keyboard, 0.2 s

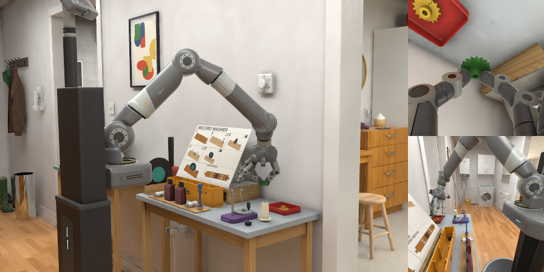R 256 369 1923, 5 90 42, -98 -5 20, 12, tips 0 -20 176, 30 106 171, 0 15 177, -30 106 172. Camera 501, 0 9 100, 100 1 0

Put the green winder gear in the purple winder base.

> a26 r19 s35 e2 l1 x12 index 0 2 -2
